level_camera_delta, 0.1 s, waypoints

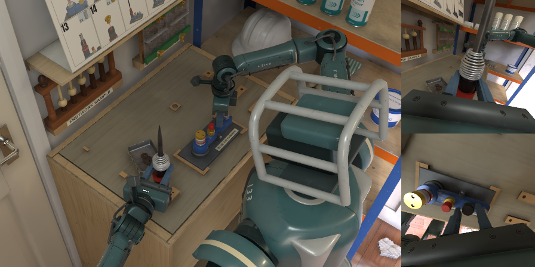R 103 1128 1026, 0 100 0, 11 0 99, 33. L -61 1014 750, 32 9 94, 95 0 -33, 35. Base. Camera 2101, 3 76 65, 100 -4 0

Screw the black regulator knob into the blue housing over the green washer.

R501500500499392501500 L500498500501500500491 B500501500
